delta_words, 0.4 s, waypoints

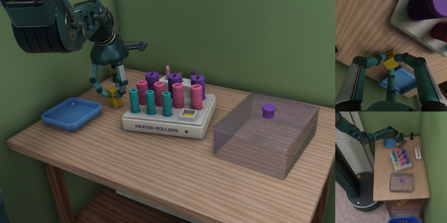R -173 462 958, 0 100 0, -31 0 -95, 26, tips 0 -22 152, 15 9 152, -20 12 153. Camera 1309, -3 49 87, 100 5 0

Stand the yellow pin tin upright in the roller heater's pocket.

R right 5 up 94 near 4 cw 2 close 15t500512495i490494495m514489492
